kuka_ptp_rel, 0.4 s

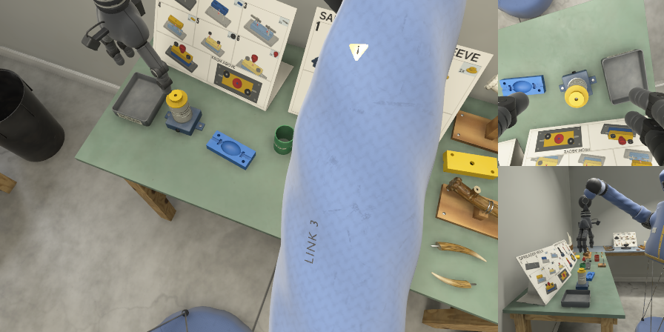R joints 124 2 -112 91 -68 34 118, 724 179 284, -1 1 -100, 48 88 0, 114, tips 0 -72 177, 15 64 178, -15 64 178. Torso joints 627. Base. Camera 285 -169 901, 38 10 -92, 21 -98 -2

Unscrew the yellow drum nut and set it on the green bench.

PTP_REL {A1 -5.88, A2 1.21, A3 -1.02, A4 -2.12, A5 -0.42, A6 -5.13, A7 16.43}
GRIP(83.9)
SET_thumb({thumb_x 0.0, thumb_y 11.4, thumb_z 0.2})
SET_index({index_x 0.0, index_y -14.7, index_z 0.1})
SET_middle({middle_x 0.0, middle_y -14.7, middle_z 0.1})
